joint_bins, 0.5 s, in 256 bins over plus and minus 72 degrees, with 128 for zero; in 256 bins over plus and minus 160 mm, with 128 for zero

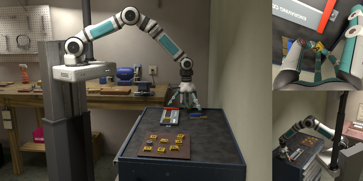R joints -37 57 80 -3 41 -46, 569 380 33, 5 -1 -100, 7 100 0, 22, tips 0 -19 145, 107 -35 134, 10 17 145, -9 16 145, -104 -34 137. Torso joints 888. Camera 1315 -916 475, -64 73 -22, 75 66 -3

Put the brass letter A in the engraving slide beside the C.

136 118 139 125 129 183 11 128 128 128 120 131 133 129 128 128 127 128 128 130 128 129 128
